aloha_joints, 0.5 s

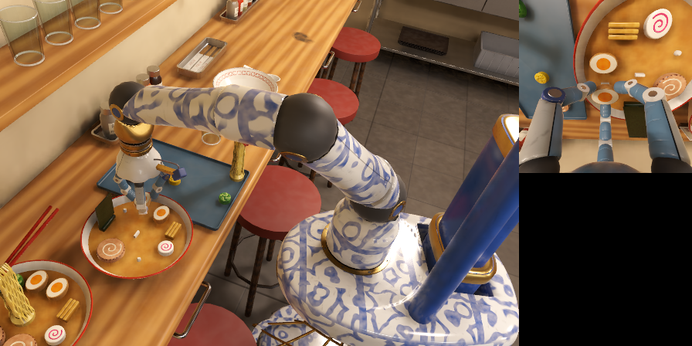R joints -42 41 -62 94 37 69 -71, 537 1 994, -1 -2 -100, 73 69 -2, 32, tips 0 -24 146, 21 11 146, -21 12 146. Torso joints 534. Base. Camera 324 642 1721, -3 -72 -69, -99 -7 11
[-0.740, 0.715, -1.078, 1.645, 0.646, 1.196, -1.244, 0.23, 0.000, -0.024, 0.146, 0.021, 0.011, 0.146, -0.021, 0.012, 0.146, 0.534, 0.000, 0.000, 0.000]

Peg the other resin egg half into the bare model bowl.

[-0.735, 0.719, -1.069, 1.656, 0.654, 1.179, -1.252, 0.12, 0.000, -0.018, 0.144, 0.011, 0.007, 0.142, -0.011, 0.005, 0.141, 0.533, 0.000, 0.000, 0.000]
